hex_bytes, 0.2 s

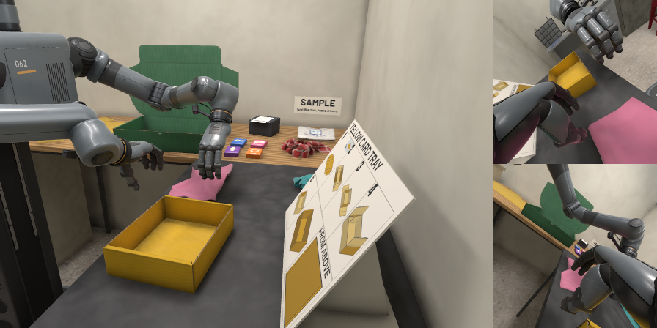R -268 337 803, 10 92 38, 25 -40 88, 57, tips 17 10 124, 27 83 125, 6 84 124, -16 84 121. L -99 352 871, 0 100 0, 18 0 98, 37, tips 17 -20 124, 26 -73 125, 6 -73 125, -15 -74 121. Base. Camera 444, 0 35 93, 100 -1 0

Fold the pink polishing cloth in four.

7D392085588C81A7B76888008008008008008008008008008008008007D38897D48017FC7CF9E1800800800800800800800800800800800800800800800
